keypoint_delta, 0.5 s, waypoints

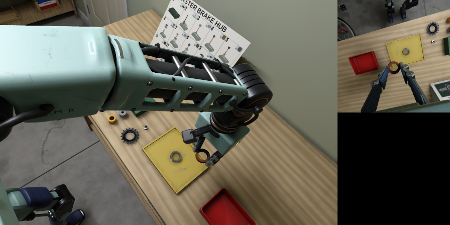R 145 536 216, 0 100 0, -63 0 78, 40. Base. Camera 1573, 7 84 54, 100 -8 0

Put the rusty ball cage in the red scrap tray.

R589567379476499529525500468
